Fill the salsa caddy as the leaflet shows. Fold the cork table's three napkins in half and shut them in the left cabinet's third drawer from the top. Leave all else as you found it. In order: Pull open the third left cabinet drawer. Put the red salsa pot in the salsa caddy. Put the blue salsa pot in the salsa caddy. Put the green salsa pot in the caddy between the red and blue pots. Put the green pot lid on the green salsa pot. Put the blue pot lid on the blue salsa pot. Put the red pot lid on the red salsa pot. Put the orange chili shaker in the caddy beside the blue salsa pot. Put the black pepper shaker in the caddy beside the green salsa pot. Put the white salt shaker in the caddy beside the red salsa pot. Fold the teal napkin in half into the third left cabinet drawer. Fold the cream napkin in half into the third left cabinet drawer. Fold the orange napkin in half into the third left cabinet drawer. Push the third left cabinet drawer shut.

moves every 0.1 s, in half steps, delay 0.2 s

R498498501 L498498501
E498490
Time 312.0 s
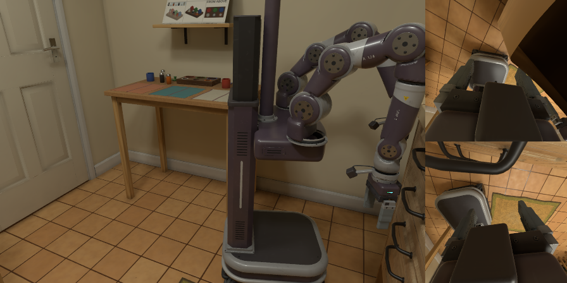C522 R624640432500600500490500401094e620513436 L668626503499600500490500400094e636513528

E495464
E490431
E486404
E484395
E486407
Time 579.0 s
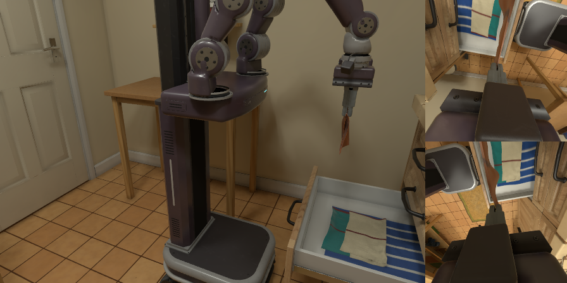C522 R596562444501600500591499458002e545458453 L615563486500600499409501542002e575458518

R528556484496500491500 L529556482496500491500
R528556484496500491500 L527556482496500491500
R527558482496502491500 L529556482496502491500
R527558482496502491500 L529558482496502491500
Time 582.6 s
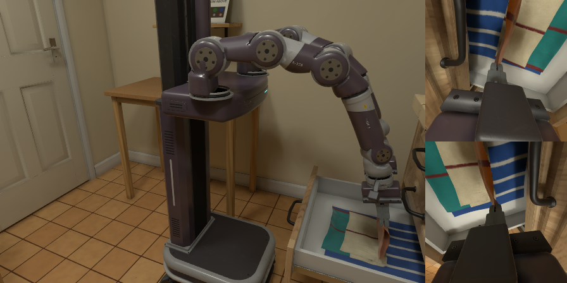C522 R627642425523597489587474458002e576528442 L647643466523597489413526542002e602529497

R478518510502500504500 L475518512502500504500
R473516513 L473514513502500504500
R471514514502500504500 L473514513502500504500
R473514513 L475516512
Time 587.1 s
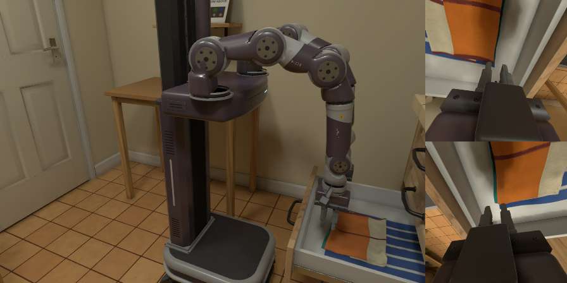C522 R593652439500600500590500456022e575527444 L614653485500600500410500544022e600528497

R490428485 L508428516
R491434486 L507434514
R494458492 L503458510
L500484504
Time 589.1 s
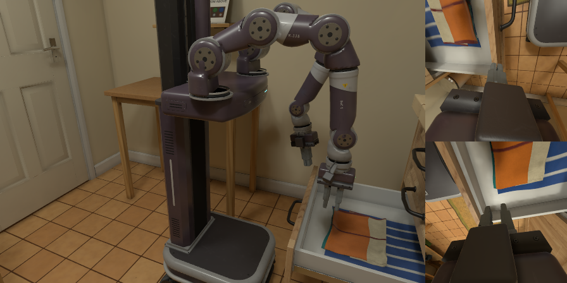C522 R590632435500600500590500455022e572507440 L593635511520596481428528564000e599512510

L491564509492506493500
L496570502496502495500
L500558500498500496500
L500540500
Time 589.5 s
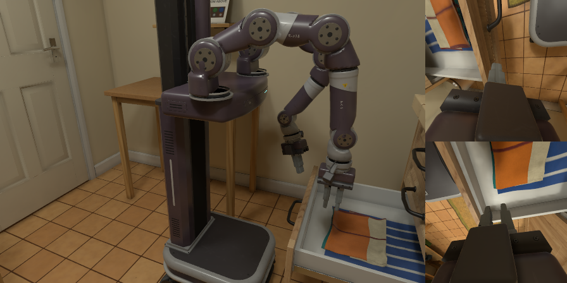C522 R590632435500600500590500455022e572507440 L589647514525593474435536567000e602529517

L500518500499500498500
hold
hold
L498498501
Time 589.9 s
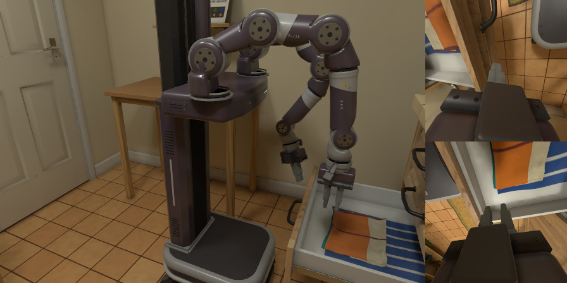C522 R590632435500600500590500455022e572507440 L589655514526593473436538567000e601539518

hold
L505498497
L511498495
L512498492
L512498492
L514498493497500499500
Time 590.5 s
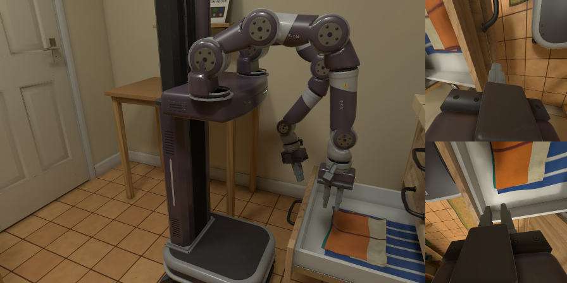C522 R590632435500600500590500455022e572507440 L590655514526593473436538567000e601538518

L514498493
L514500493
L514498493
L516498492499500498500
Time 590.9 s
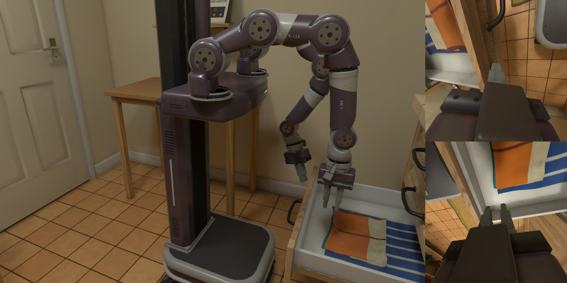C522 R590632435500600500590500455022e572507440 L593655512526592472436539566000e602537518

L522498490496500495500
L538498482494500492500
L547498477494500492500
L550498476494500492500
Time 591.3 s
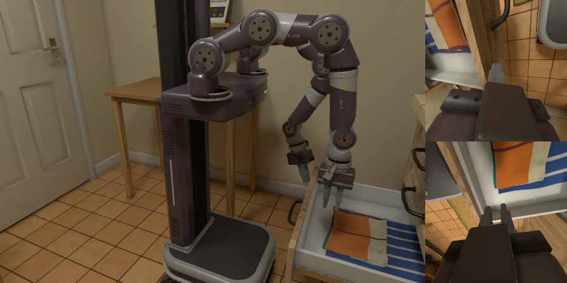C522 R590632435500600500590500455022e572507440 L596655511527592471436540566000e603537518

L548496475492500493500
L546496476491500491500
L549496476491500491500
L549494476491500491500
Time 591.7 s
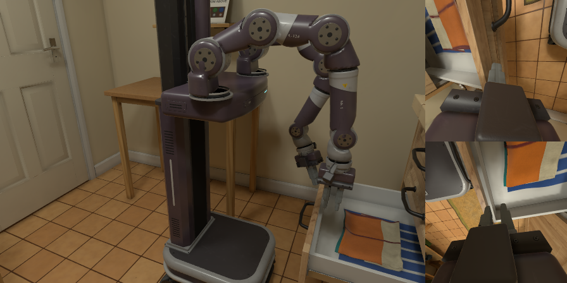C522 R590632435500600500590500455022e572507440 L605655506531589467438545564000e604536519

L549494476493500490500
L549494476493500490500
L548494475491500491500
L548494475491500491500
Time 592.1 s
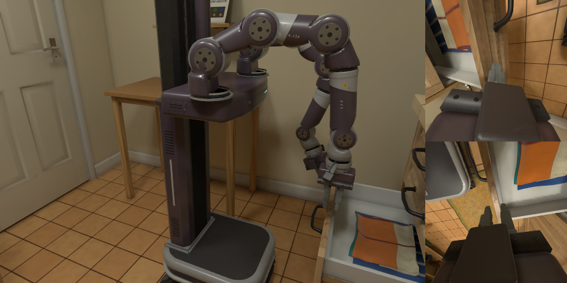C522 R590632435500600500590500455022e572507440 L615655502535586462441552562000e605537519

L549494476493500490500
L549494476493500490500
L549492476491500491500
L548492475491500491500
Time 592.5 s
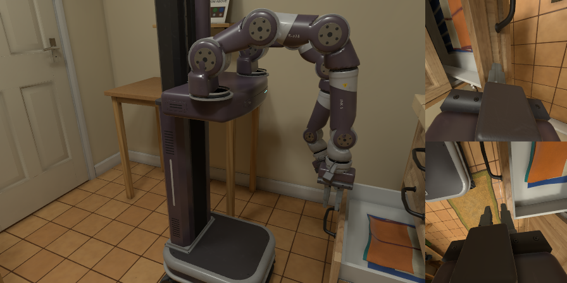C522 R590632435500600500590500455022e572507440 L624655497539582458443557559000e606539520

L549492476493500490500
L549492476493500490500
L549492476491500491500
L549492476491500491500
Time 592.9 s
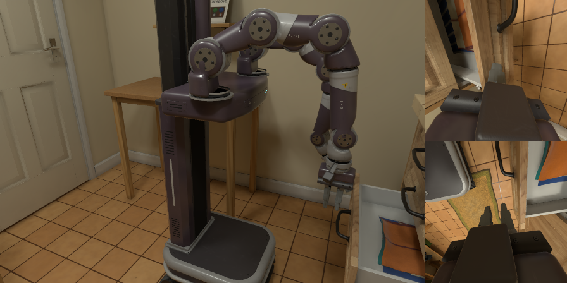C522 R590632435500600500590500455022e572507440 L633655493543578454446563556000e607541520

L549492476493500490500
L547492477494500492500
L547492477494500492500
L547492477494500492500
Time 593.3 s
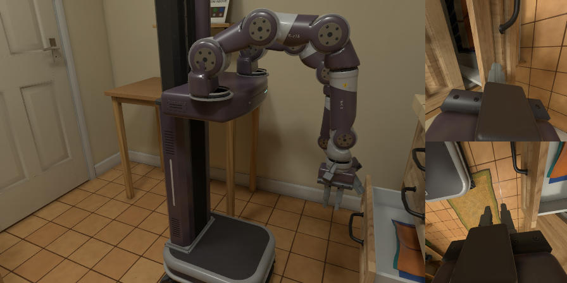C522 R590632435500600500590500455022e572507440 L643655488547573450450569552000e607544520

L546492476492500493500
L546492476492500493500
L545492478494500492500
L543492479494500492500
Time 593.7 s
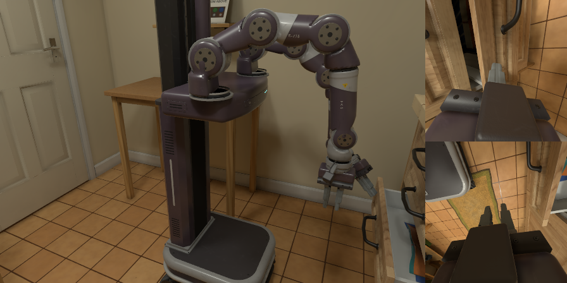C522 R590632435500600500590500455022e572507440 L652655483550568447452573549000e607547520

L541492480495500494500
L534494483496498495500
L523494489497498495500
L511496495498500496500
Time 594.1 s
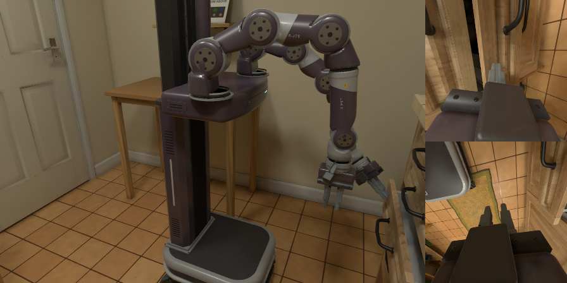C522 R590632435500600500590500455022e572507440 L661654479553564444456577546000e607552521

L504496498
hold
hold
L502496499
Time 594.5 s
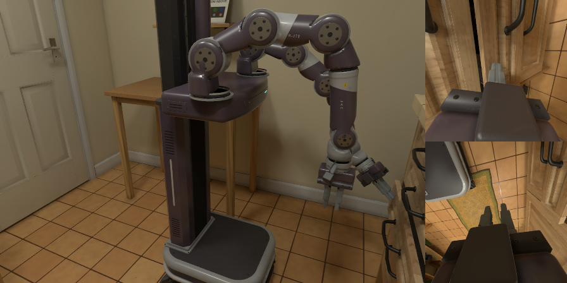C522 R590632435500600500590500455022e572507440 L665654477554562443457578545000e607554520

L505496497
L507496497
L507496497
L507496497
L507496497
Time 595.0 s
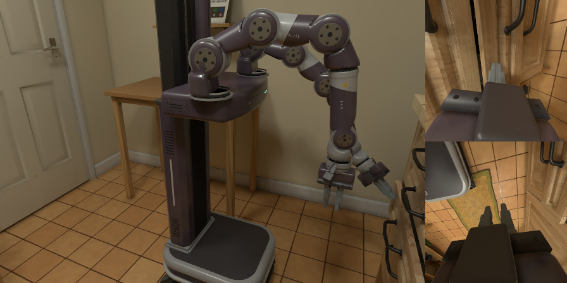C522 R590632435500600500590500455022e572507440 L665654477554562443457578545000e607555520

L507496497
L507496497
L507496497
L505498497
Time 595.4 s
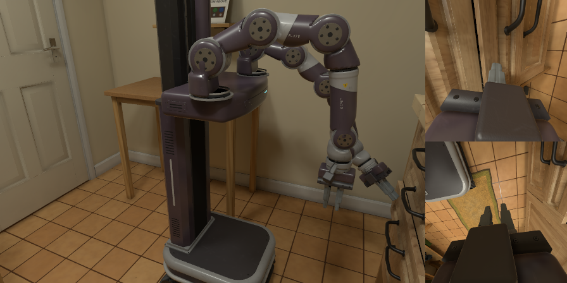C522 R590632435500600500590500455022e572507440 L667654476554562443457578545000e607556520

L502500499
L502500499
L505500496
L505498496
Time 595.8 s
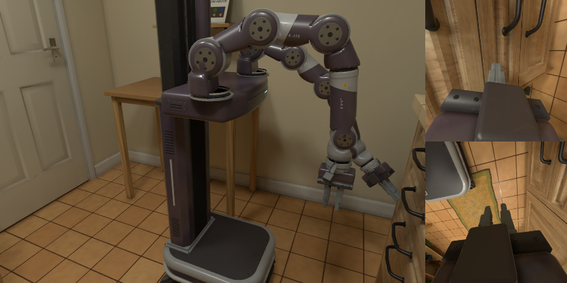C522 R590632435500600500590500455022e572507440 L669654475554562443457579544000e607557520

L505498497
L504498498
L505498497
L507496497
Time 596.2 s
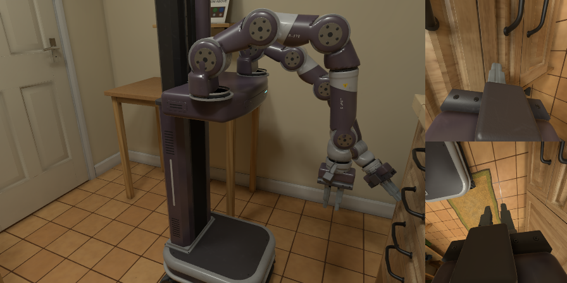C522 R590632435500600500590500455022e572507440 L670654474554562443457579544000e606558520

L505498497
L509498496
L513498494
L500500500
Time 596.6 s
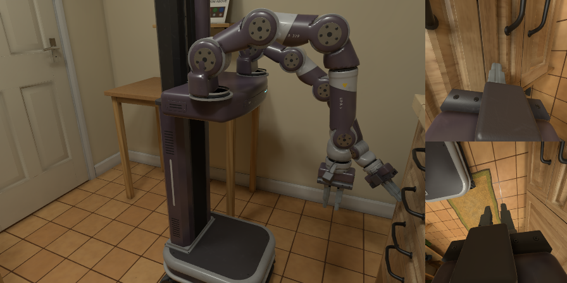C522 R590632435500600500590500455022e572507440 L671654474554562443457579545000e606559520

L500498500
hold
hold
hold
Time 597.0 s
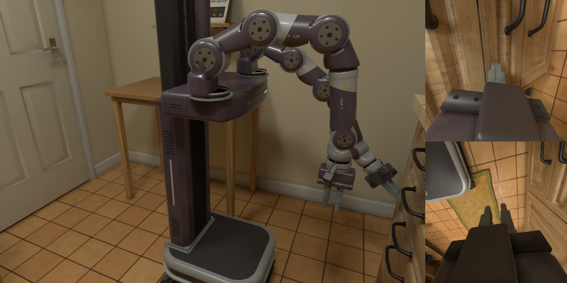C522 R591632435500600500590500455022e572508440 L671654474554562443457579545000e606559520

hold
R495496498500500500507 L487494506
R490490498500500500519 L470488517
R488486497 L453482527
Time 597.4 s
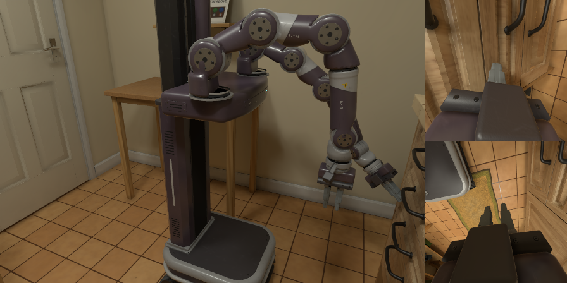C522 R590632435500600500590500455022e572507440 L671654474554562443457579545000e606559520

R485484496500500500512 L443478534500500500519
R482482495 L440476536504500503500
R481482494500500500512 L439474534505498506529
R483482493 L441470533506498508500
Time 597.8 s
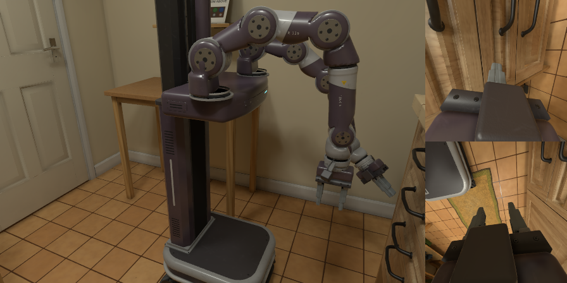C522 R588630434500600500590500456053e571505439 L663651479555562443457579544012e608550521

R482484495500500500512 L441468533508498507522
R483482497 L442466532508496507500
R482482495500500500512 L444464532508496507521
R484482494 L443460530506498508500
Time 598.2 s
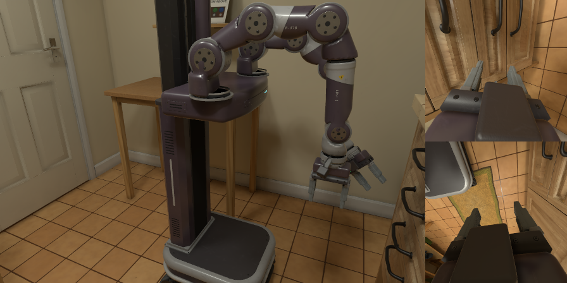C522 R585626433500600500590500456077e570501438 L651645487553567447453574547063e609538522

R484484494500500500505 L447458528506498508510
R487488495 L459466522505498506500
R490492498 L471476514504498505500
R495494498 L484486508
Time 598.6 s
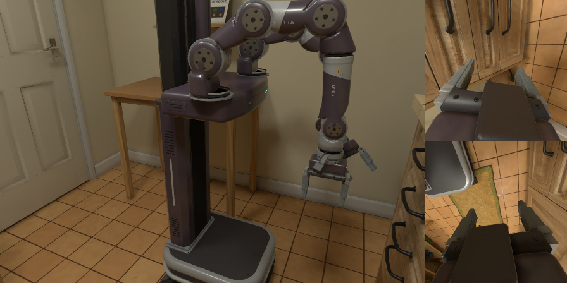C522 R581623432500600500590500456094e568497437 L639637493550572452448569550094e608525522

R497496499
hold
hold
hold
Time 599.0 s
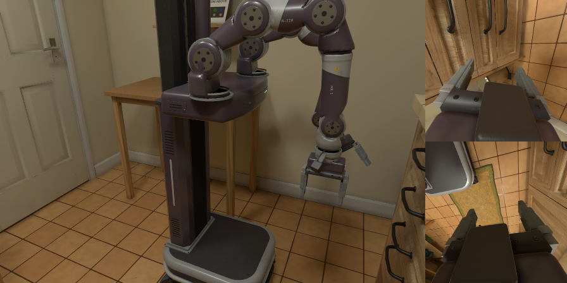C522 R580622431500600500590500456094e567496436 L636634495549574454446567551094e607521522

E506499
E525494
E553486
E585477
E615469
E639463
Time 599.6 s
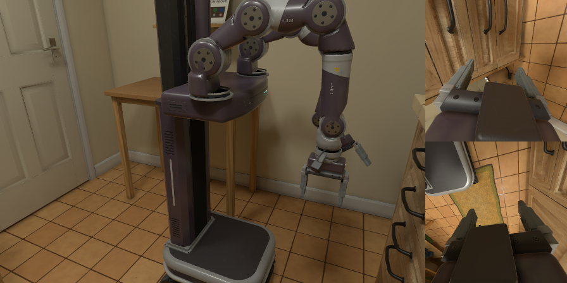C522 R580622431500600500590500456094e567496436 L636634495549574454446567551094e607521522

E655459
E662457
E660457
E649460
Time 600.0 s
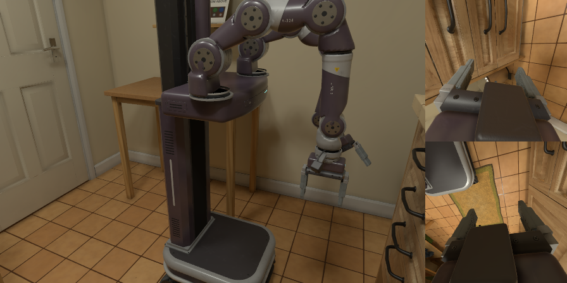C522 R580622431500600500590500456094e567496436 L636634495549574454446567551094e607521522

E628465
E601473
E567482
hold
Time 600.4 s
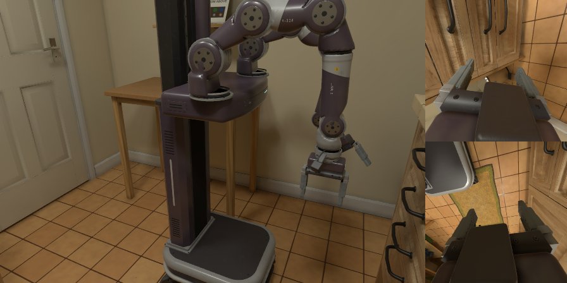C522 R580622431500600500590500456094e567496436 L636634495549574454446567551094e607521522

hold
hold
hold
hold
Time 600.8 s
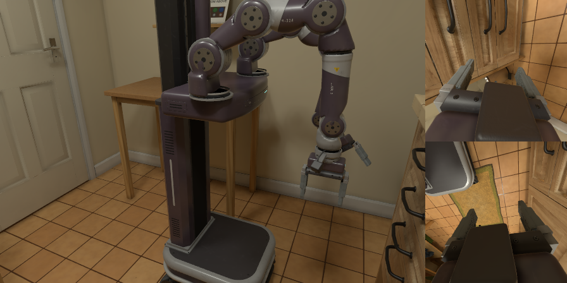C522 R580622431500600500590500456094e567496436 L636634495549574454446567551094e607521522

hold
hold
hold
hold
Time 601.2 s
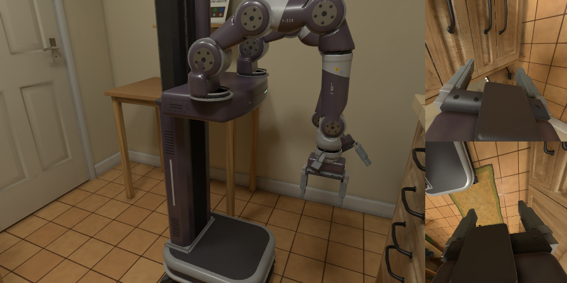C522 R580622431500600500590500456094e567496436 L636634495549574454446567551094e607521522

hold
hold
hold
hold
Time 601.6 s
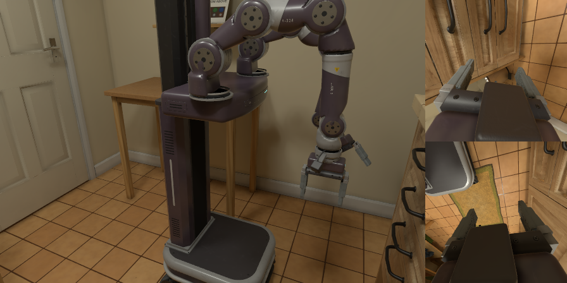C522 R580622431500600500590500456094e567496436 L636634495549574454446567551094e607521522

done
